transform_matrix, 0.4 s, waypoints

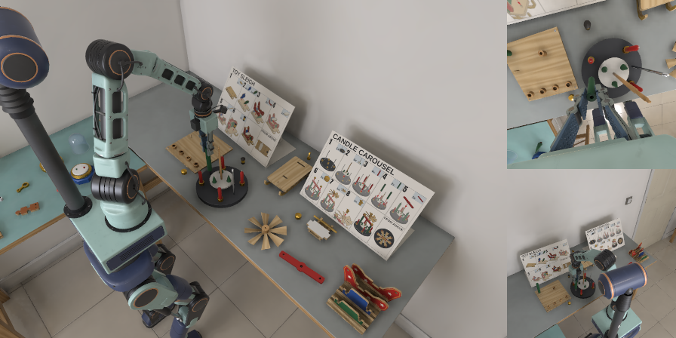R 425 91 174, 0 0 -100, 2 -100 0, 19. Base. Camera -143 -784 1148, 47 50 -73, 73 -68 0
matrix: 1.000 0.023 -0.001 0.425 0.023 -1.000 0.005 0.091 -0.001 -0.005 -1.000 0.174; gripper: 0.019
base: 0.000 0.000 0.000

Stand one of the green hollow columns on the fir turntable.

matrix: 1.000 0.023 0.003 0.426 0.023 -1.000 0.007 0.091 0.003 -0.007 -1.000 0.144; gripper: 0.011
